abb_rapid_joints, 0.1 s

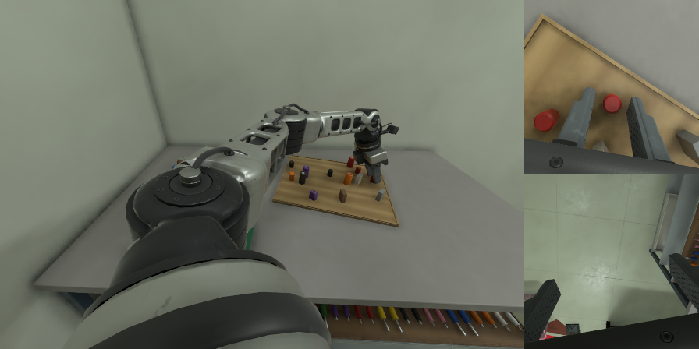R joints 158 37 -121 92 -39 105 -134, 353 -196 374, 0 0 -100, 0 100 0, 110. L joints 84 55 -89 45 -78 63 -29, 595 505 31, 39 -11 -91, -26 -97 0, 34. Torso joints 315. Base. Head 72 33. Camera 68 85 408, 26 79 -55, 95 -31 0
T_ROB_R: MoveAbsJ [157.7,36.7,-121.5,91.6,-39.2,104.6,-133.6], vmax, fine, tool0;
T_ROB_R: g_MoveTo 110.0;
T_ROB_L: MoveAbsJ [83.7,55.3,-88.7,44.7,-78.3,63.4,-28.9], vmax, fine, tool0;
T_ROB_L: g_MoveTo 33.5;
Set_torso [315.0];
Set_base [0.0,0.0,0.0];
Set_head [71.9,33.4];

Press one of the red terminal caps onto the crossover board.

T_ROB_L: MoveAbsJ [83.8,55.6,-88.9,45.6,-78.8,62.9,-28.4], vmax, fine, tool0;
T_ROB_L: g_MoveTo 0.0;
